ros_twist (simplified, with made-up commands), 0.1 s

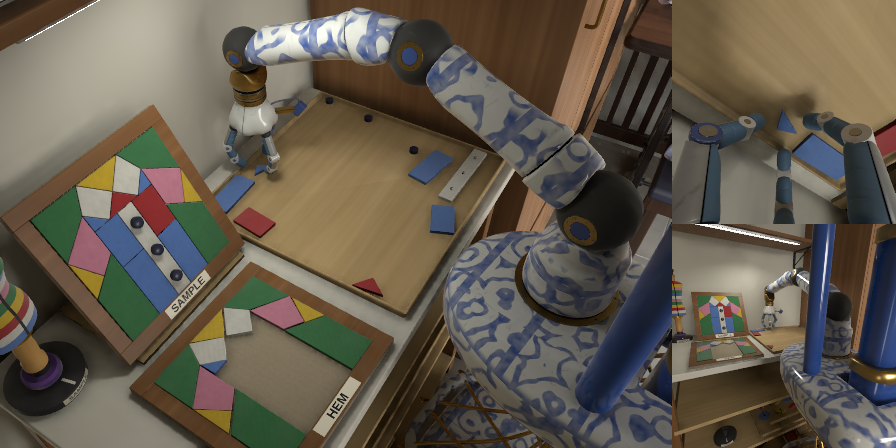R 681 90 36, 0 0 -100, -36 93 0, 50, tips 0 -33 146, 28 17 146, -29 17 146. Base. Camera -59 680 845, 46 -51 -73, -75 -66 -1

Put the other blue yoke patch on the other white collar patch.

twist: {linear: {x: -0.002, y: 0.004, z: -0.046}, angular: {x: 0.00, y: 0.00, z: 0.00}}
gripper: {position: 0.034}
thumb: {thumb_x: 0.000, thumb_y: 0.046, thumb_z: 0.000}
index: {index_x: -0.041, index_y: -0.025, index_z: 0.000}
middle: {middle_x: 0.041, middle_y: -0.025, middle_z: 0.000}
cmd_vel: {linear: {x: 0.000, y: 0.000}, angular: {z: 0.00}}
